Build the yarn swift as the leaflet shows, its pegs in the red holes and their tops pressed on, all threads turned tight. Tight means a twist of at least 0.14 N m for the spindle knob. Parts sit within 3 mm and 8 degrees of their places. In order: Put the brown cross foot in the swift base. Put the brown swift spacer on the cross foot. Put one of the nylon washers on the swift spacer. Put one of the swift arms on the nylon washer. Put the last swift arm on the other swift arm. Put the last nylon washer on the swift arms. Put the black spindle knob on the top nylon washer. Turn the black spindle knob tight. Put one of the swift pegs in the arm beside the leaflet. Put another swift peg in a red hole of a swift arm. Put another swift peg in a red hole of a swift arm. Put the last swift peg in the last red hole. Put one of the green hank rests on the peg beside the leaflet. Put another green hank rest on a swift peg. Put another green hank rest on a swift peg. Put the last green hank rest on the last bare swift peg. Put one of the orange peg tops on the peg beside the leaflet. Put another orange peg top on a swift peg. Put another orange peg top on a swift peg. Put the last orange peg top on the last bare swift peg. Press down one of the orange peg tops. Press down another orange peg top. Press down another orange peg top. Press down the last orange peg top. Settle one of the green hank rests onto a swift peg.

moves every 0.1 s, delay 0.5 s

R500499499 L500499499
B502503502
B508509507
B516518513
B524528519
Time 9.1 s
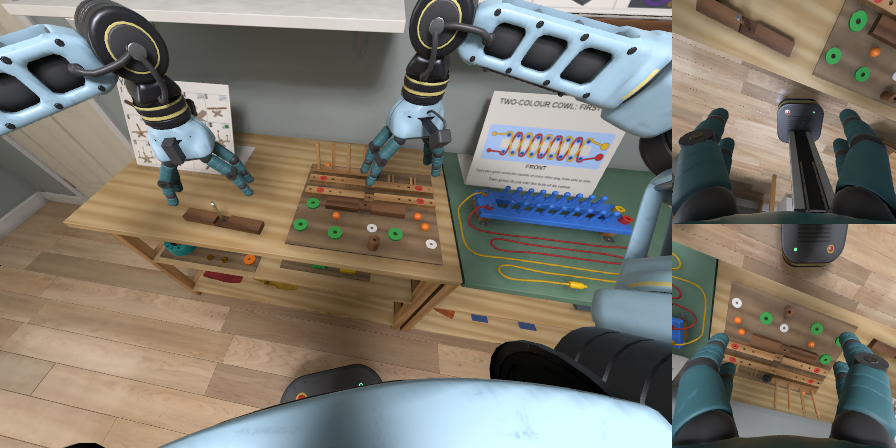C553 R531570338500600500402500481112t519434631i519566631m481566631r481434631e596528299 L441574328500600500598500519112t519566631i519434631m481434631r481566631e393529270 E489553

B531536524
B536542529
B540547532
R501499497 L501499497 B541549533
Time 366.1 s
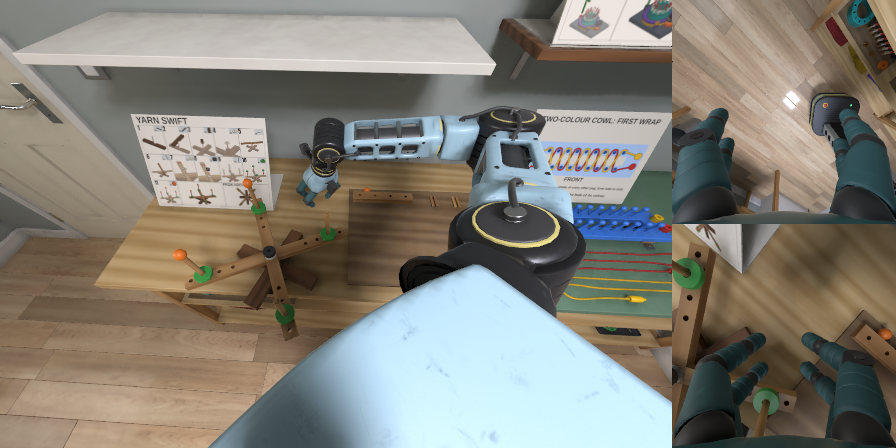C554 R488621364482595525582500557036t519473631i519526631m481526631r481474631e572558335 L340573217500600500575500566112t519566631i519434631m481434631r481566631e391543166 E458555

R550513545500521500500
R551513544500522500500
R550515542501522499500
R546519537501522499500
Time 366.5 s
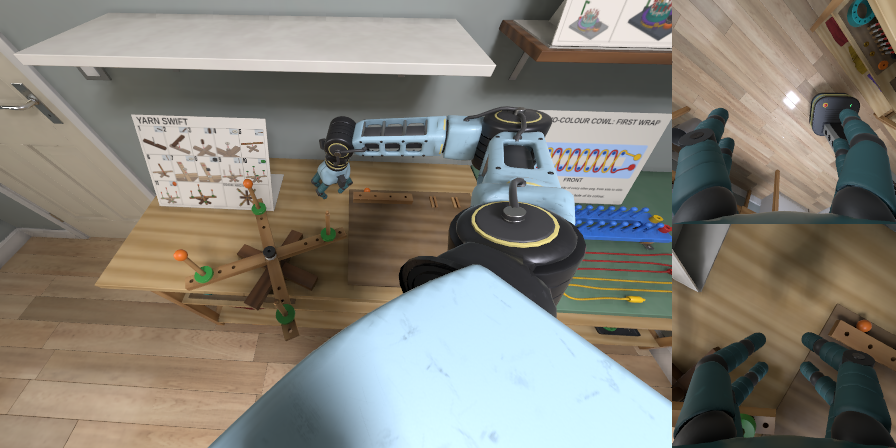C555 R499626378489596526592500539036t519473631i519526631m481526631r481474631e574557334 L340573217500600500575500566112t519566631i519434631m481434631r481566631e391543166 E458555

R541522530502521500500
R533525521502517500500
R524525514502512500500
R514522507
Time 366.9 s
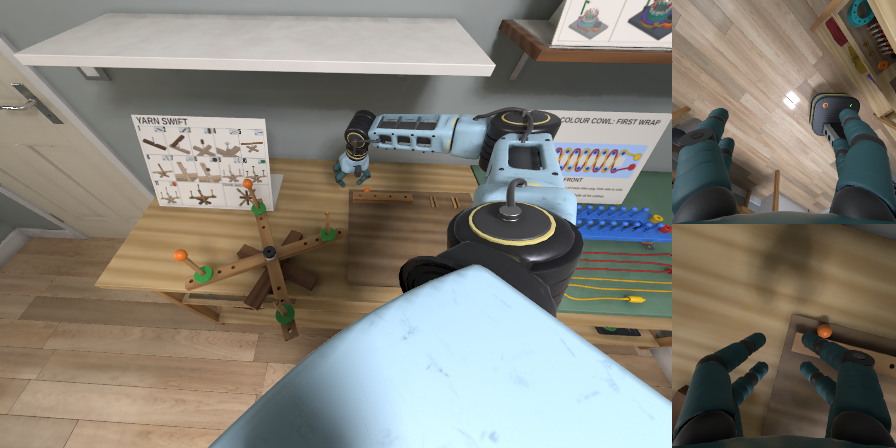C554 R516631394495596527599501514036t519473631i519526631m481526631r481474631e576558333 L340573217500600500575500566112t519566631i519434631m481434631r481566631e391543166 E458555

R507517503
hold
R501505499
hold
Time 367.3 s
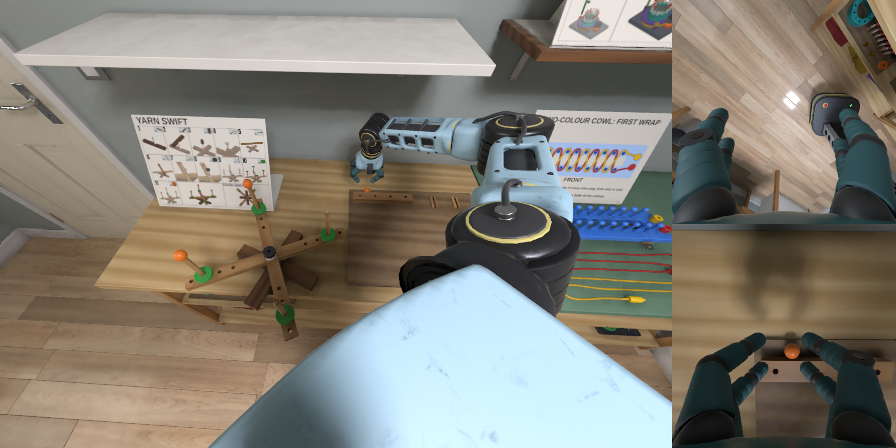C555 R528640402501596529600501493036t519473631i519526631m481526631r481474631e575560333 L340573217500600500575500566112t519566631i519434631m481434631r481566631e391543165 E458555

hold
hold
R500499499
hold
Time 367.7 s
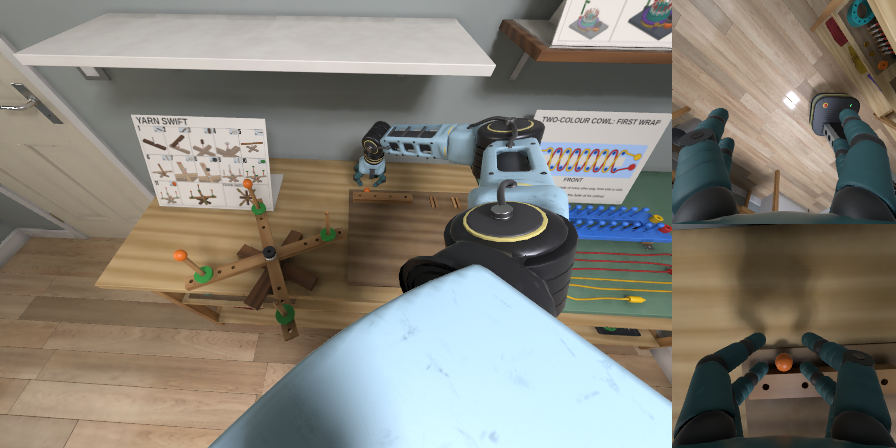C555 R529644403502596529600500491036t519473631i519526631m481526631r481474631e574561333 L340573217500600500575500566112t519566631i519434631m481434631r481566631e391543165 E458555

R499499499
R499499498
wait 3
R501508498
R501516497500501499500
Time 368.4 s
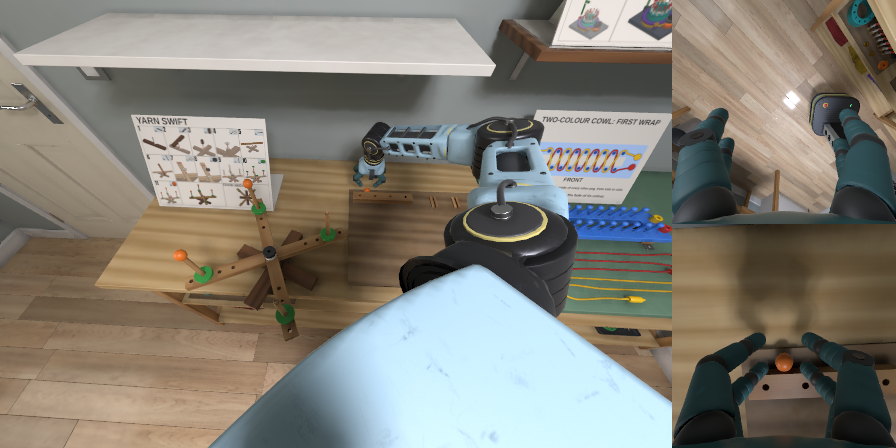C555 R529644403502596529600500491036t519473631i519526631m481526631r481474631e574561333 L340573217500600500575500566112t519566631i519434631m481434631r481566631e391543165 E458555

R501521497
R501519498
R501512499500500500500
hold
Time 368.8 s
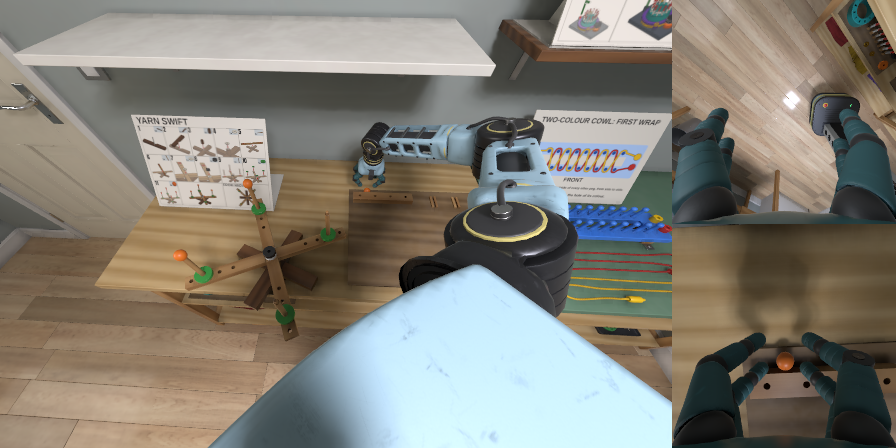C555 R529645403502596529600500491036t519473631i519526631m481526631r481474631e574562333 L340573217500600500575500566112t519566631i519434631m481434631r481566631e391543166 E458555

hold
hold
hold
Rm500491501r500509500
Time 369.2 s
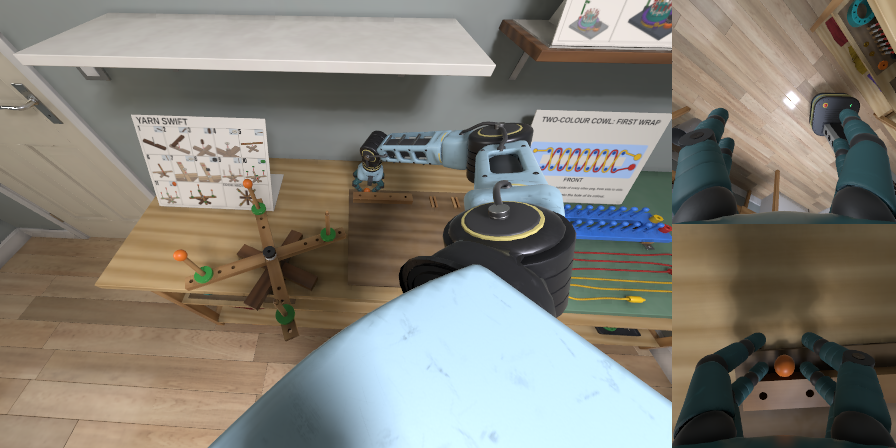C555 R529651402503596529600499491036t519473631i519526631m481526631r481474631e572564334 L340573217500600500575500566112t519566631i519434631m481434631r481566631e391543165 E458555

hold
Rm500491500r500510500
Rm500493500r500507500
Rm500490498r500510499
Rr500511498
hold
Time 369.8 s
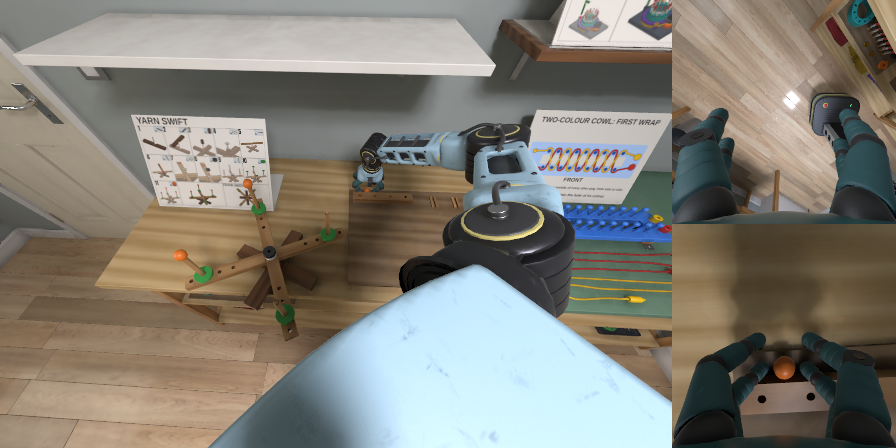C555 R529652402503596529600500491036t519473631i519526631m481523632r481477631e572564334 L340573217500600500575500566112t519566631i519434631m481434631r481566631e391543165 E458555

Rr500511497
hold
hold
R501493499
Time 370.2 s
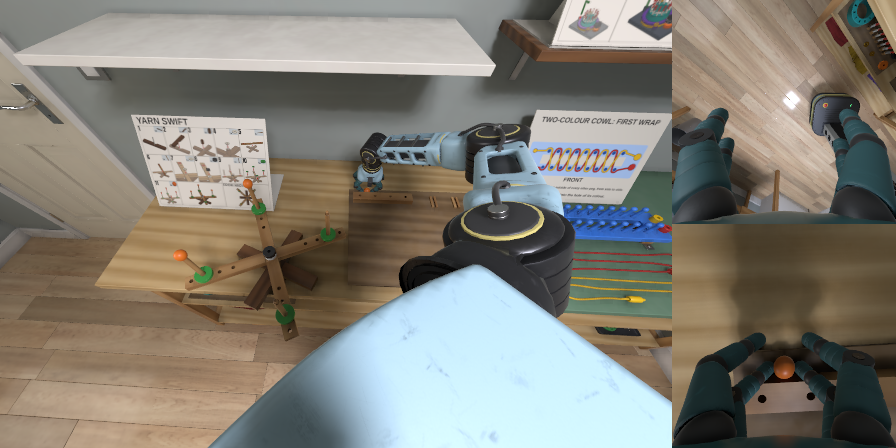C554 R529651402503596529600500491036t519473631i519526631m481519633r481482633e572564334 L340573217500600500575500566112t519566631i519434631m481434631r481566631e391543166 E458555

R500486498
R497478493501501500500
R493474486502502500500
R486470475502504500500
R479467467501506500500
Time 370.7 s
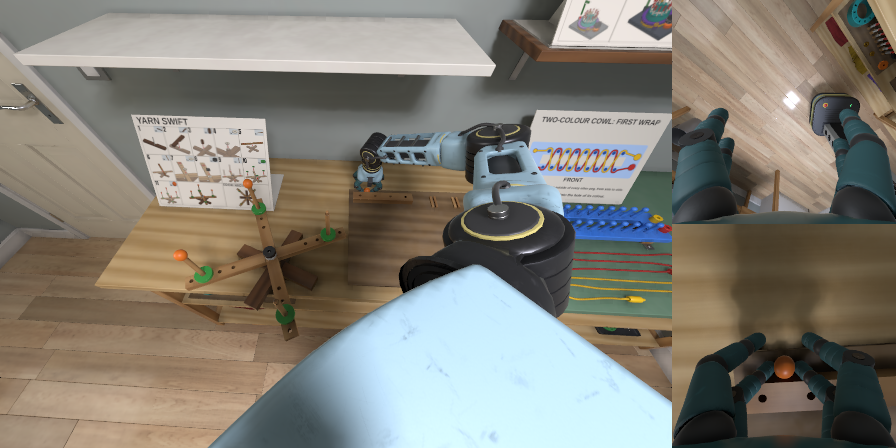C555 R529650402503596529600500491036t519473631i519526631m481519633r481482633e572564334 L340573217500600500575500566112t519566631i519434631m481434631r481566631e391543166 E458555

R475463459500507500500
R474460454500506500500
R478461450500505500500
R483464450
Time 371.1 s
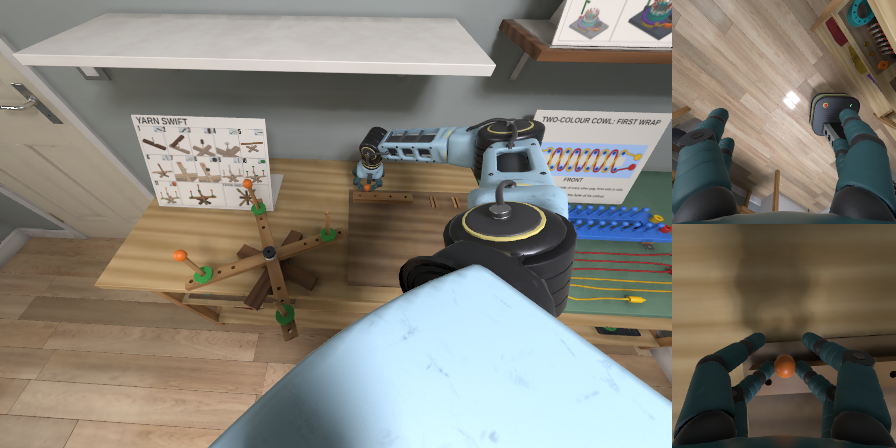C555 R527643398504595531599500489036t519474631i519526631m481519633r481483633e576560332 L340573217500600500575500566112t519566631i519434631m481434631r481566631e391543165 E458555

R485470459500503499500
R484474470
R476473479499503500500
R468468482498504500500e480500514
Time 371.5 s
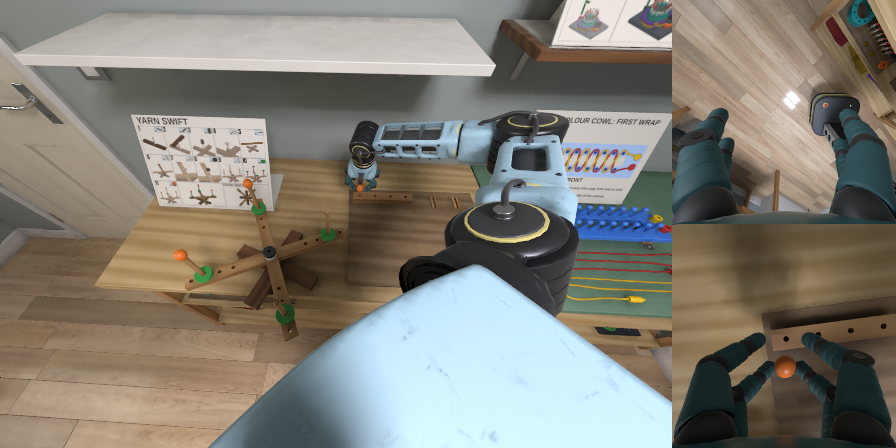C555 R518630384506595532598500482036t519474631i519526631m481519633r481483633e580557330 L340573217500600500575500566112t519566631i519434631m481434631r481566631e391543166 E458555

R467463475498505500500
R469460464497505500500
R477461452497506501500
R482464445497506501500
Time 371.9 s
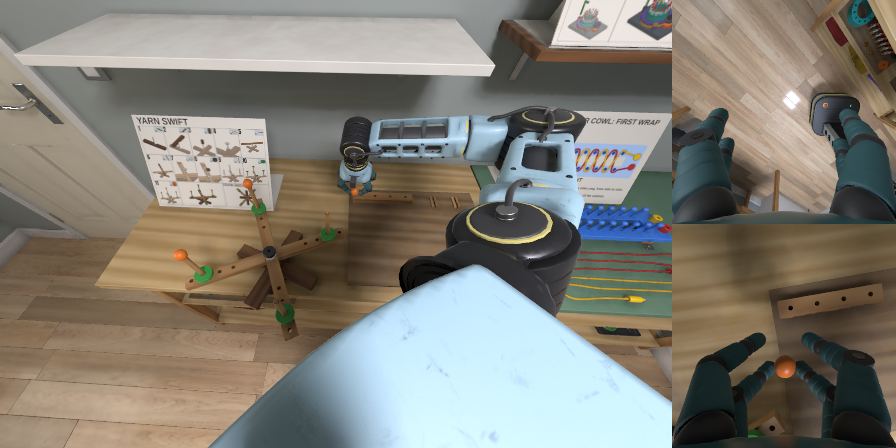C554 R512621373507594532598500479036t519474631i519526631m481519633r481483633e580555331 L340573217500600500575500566112t519566631i519434631m481434631r481566631e391543166 E458555

R482468446498506500500
R478472452499506500500
R476482463
R478494473500503499500
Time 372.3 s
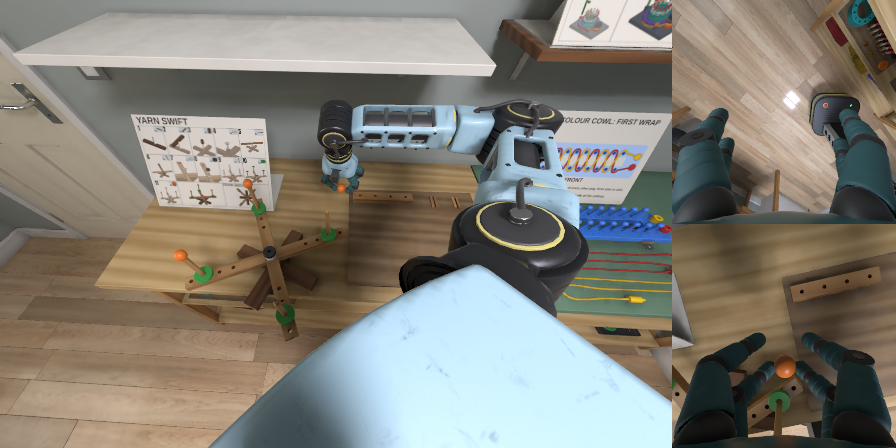C555 R502608362508595529596500473036t519474631i519526631m481519633r481483633e574555335 L340573217500600500575500566112t519566631i519434631m481434631r481566631e391543165 E458555

R486506482
R493512490
R499510495
R501506498
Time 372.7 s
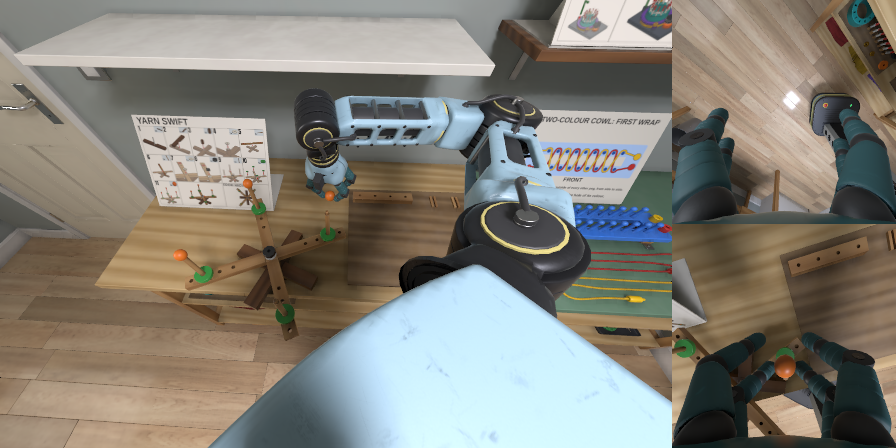C554 R495598346509596528594500467036t519474631i519526631m481519633r481483633e565555339 L340573217500600500575500566112t519566631i519434631m481434631r481566631e391543166 E458555

hold
hold
hold
hold
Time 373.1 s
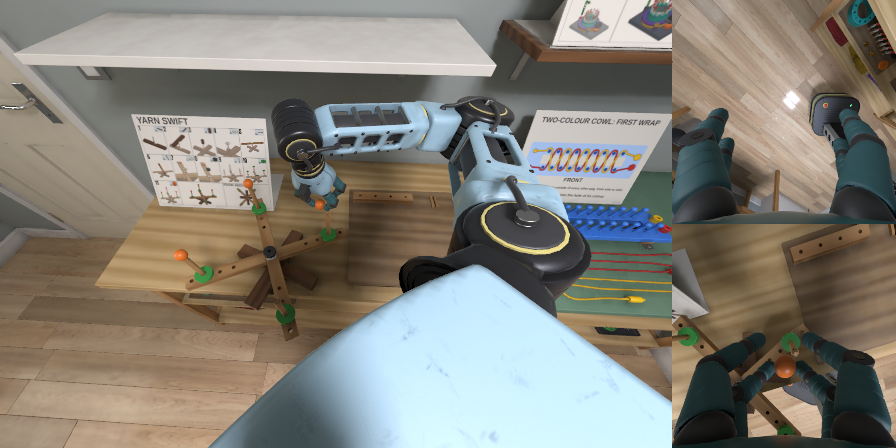C554 R491601341511595528594499466036t519474631i519526631m481519633r481483633e560557340 L340573217500600500575500566112t519566631i519434631m481434631r481566631e391543166 E458555

hold
R502500500
R503500500
hold
hold
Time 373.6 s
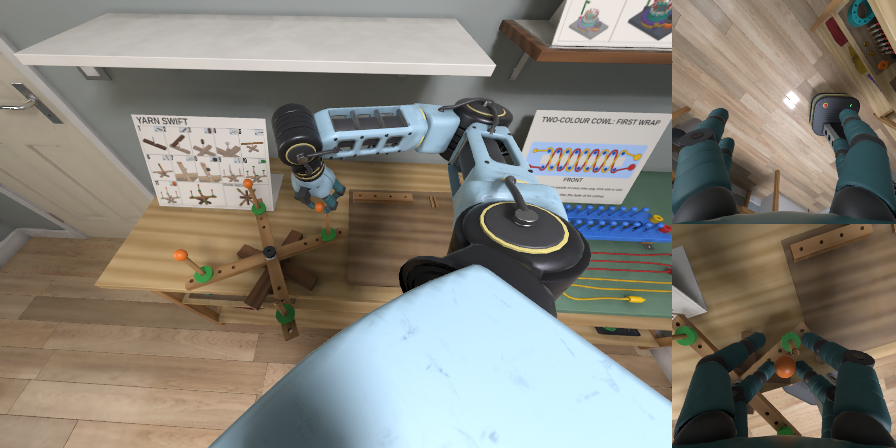C554 R491601341511596528594499466036t519474631i519526631m481519633r481483633e560557340 L340573217500600500575500566112t519566631i519434631m481434631r481566631e391543166 E458555

hold
hold
hold
hold
R507500501
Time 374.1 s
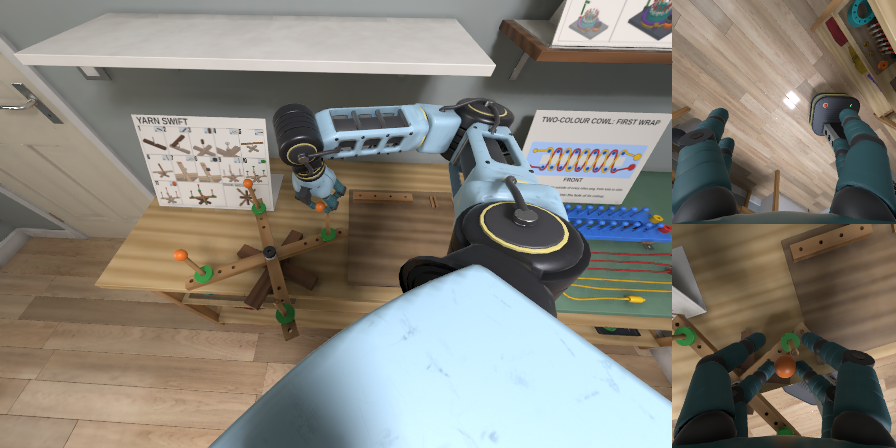C554 R491601341511596528594499466036t519474631i519526631m481519633r481483633e560557340 L340573217500600500575500566112t519566631i519434631m481434631r481566631e391543166 E458555

R513500502
R514502503
R511503502
R506505501
R503507500
R501510500
R501510499
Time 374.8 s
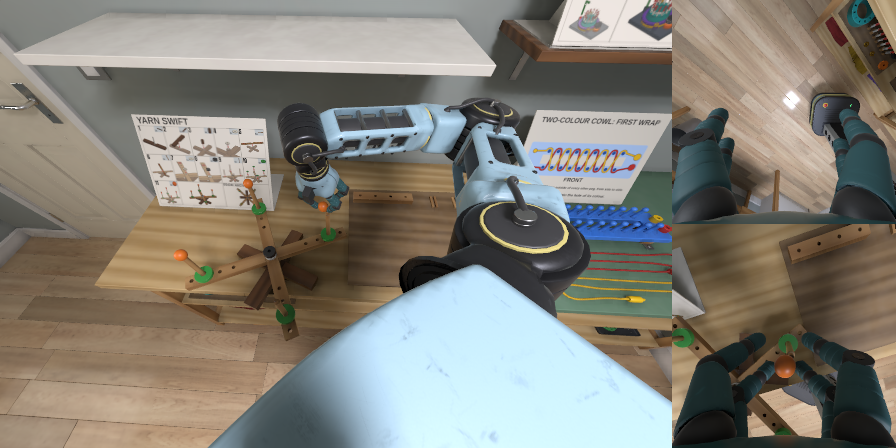C554 R494602342510596528594500466036t519474631i519526631m481519633r481483633e563556339 L340573217500600500575500566112t519566631i519434631m481434631r481566631e391543166 E458555

R501508499
hold
hold
hold
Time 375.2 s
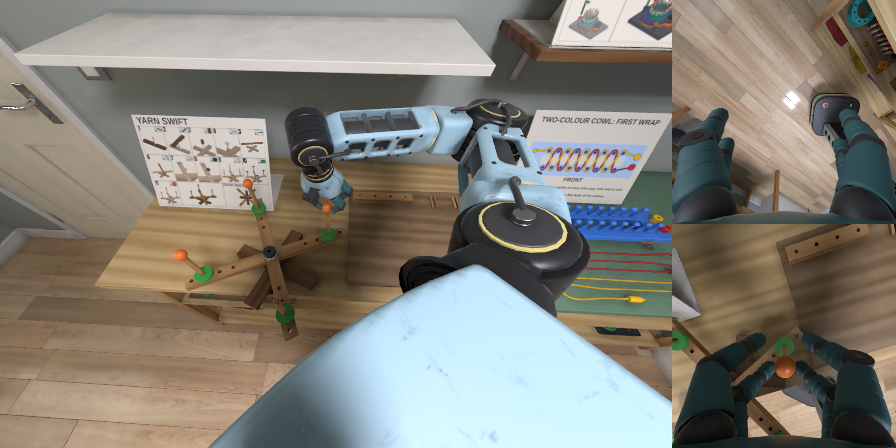C554 R495604342511596528594499466036t519474631i519526631m481519633r481483633e565557339 L340573217500600500575500566112t519566631i519434631m481434631r481566631e391543166 E458555

hold
R502492500
R502485500
R501478499
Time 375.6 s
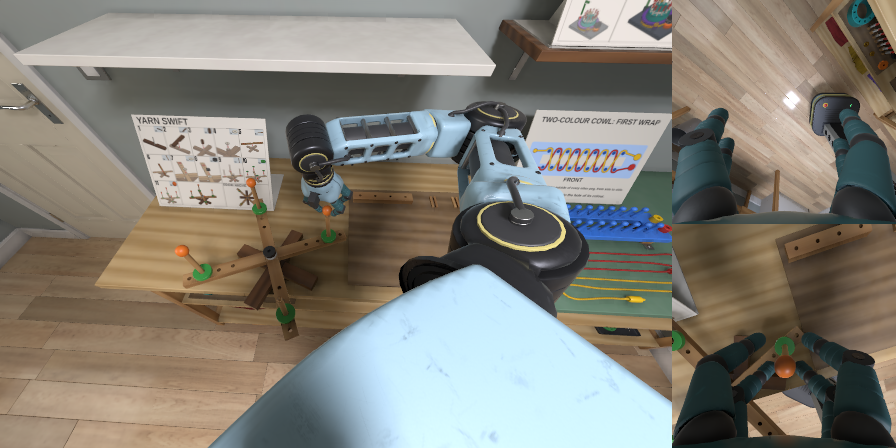C554 R495606342511596528594499466036t519474631i519526631m481519633r481483633e565557339 L340573217500600500575500566112t519566631i519434631m481434631r481566631e391543166 E458555

R500476498500501500500
R497479494
R494485490
R492495487
R492503487
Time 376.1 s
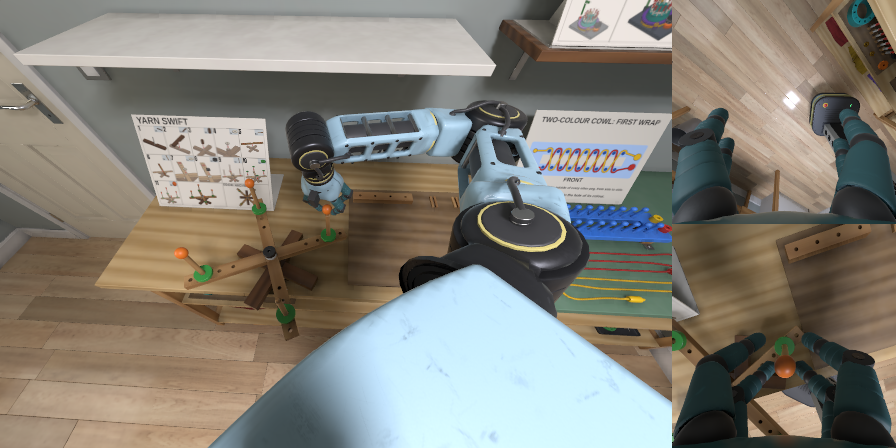C554 R495603342510596528594500466036t519474631i519526631m481519633r481483633e565556339 L340573217500600500575500566112t519566631i519434631m481434631r481566631e391543166 E458555

R495510491
R498514495
R500512498
R501507499
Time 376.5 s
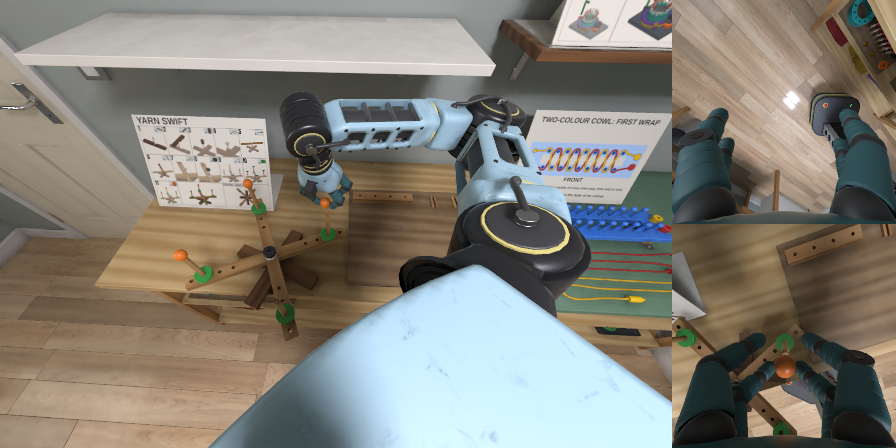C554 R493597340511596527594500465036t519474631i519526631m481519633r481483633e561555340 L340573217500600500575500566112t519566631i519434631m481434631r481566631e391543166 E458555

hold
hold
hold
hold
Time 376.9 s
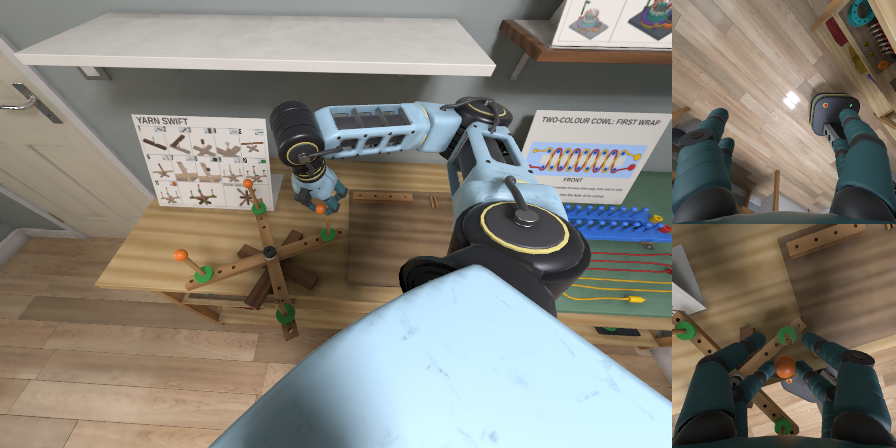C554 R492600337511596527594499465036t519474631i519526631m481519633r481483633e559557340 L340573217500600500575500566112t519566631i519434631m481434631r481566631e391543166 E458555

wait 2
R506500506
R510500512
R512501514
R511502512
R507505508
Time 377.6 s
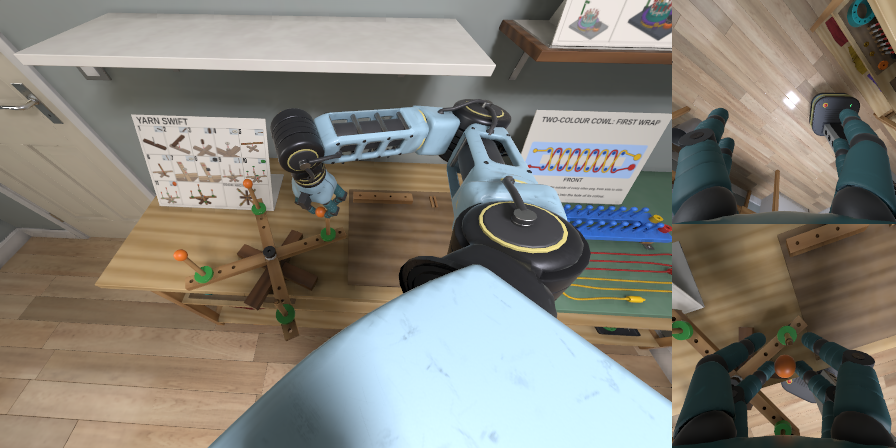C554 R491601337511596527594499465036t519474631i519526631m481519633r481483633e559557340 L340573217500600500575500566112t519566631i519434631m481434631r481566631e391543166 E458555

R504508504
R502511501
R501512499
hold
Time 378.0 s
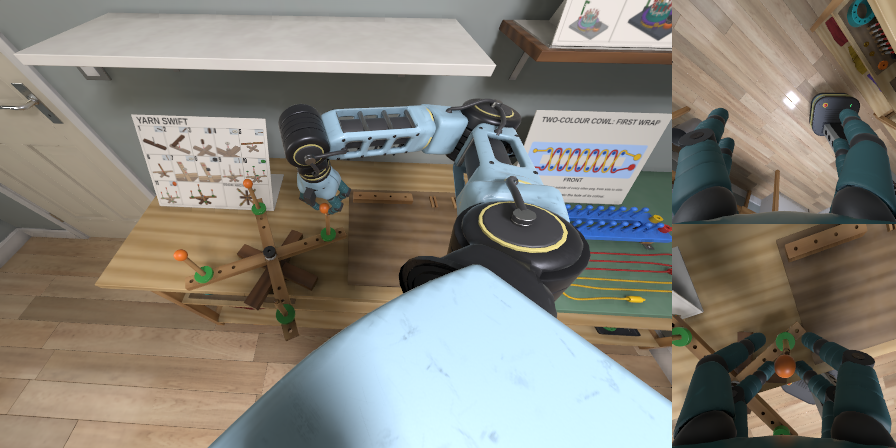C554 R494601341511596527594499465036t519474631i519526631m481519633r481483633e564557339 L340573217500600500575500566112t519566631i519434631m481434631r481566631e391543166 E458555

hold
R502501500
hold
hold
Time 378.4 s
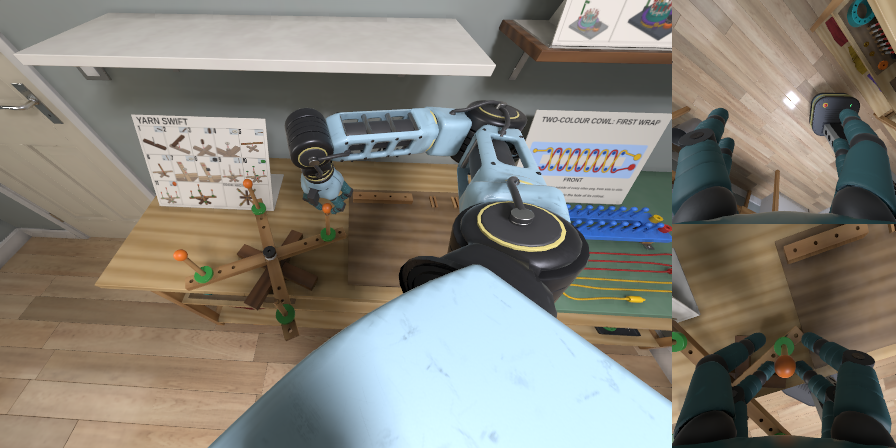C554 R495605342511596527594499465036t519474631i519526631m481519633r481483633e565557339 L340573217500600500575500566112t519566631i519434631m481434631r481566631e391543166 E458555

hold
R501494500e499495501
R501487500
R501480500
R502476501
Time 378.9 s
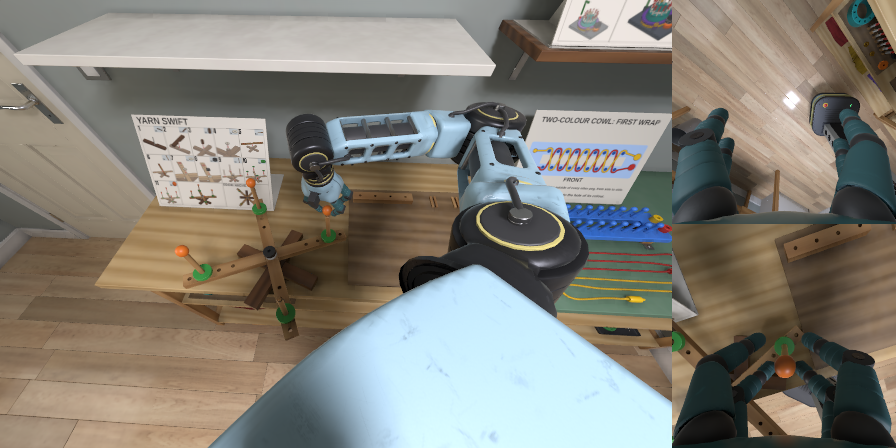C554 R495606342511596527594499465036t519474631i519526631m481519633r481483633e565558338 L340573217500600500575500566112t519566631i519434631m481434631r481566631e391543166 E458555

R505477505
R509481510
R514488518
R518495523
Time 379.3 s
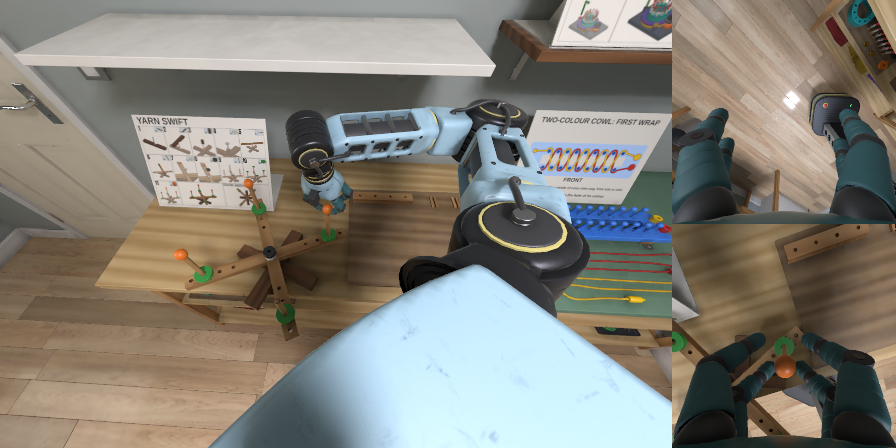C554 R495603342511596527594500465036t519474631i519526631m481519633r481483633e565556339 L340573217500600500575500566112t519566631i519434631m481434631r481566631e391543166 E458555

R518503523
R514510518
R509515511
R505516505
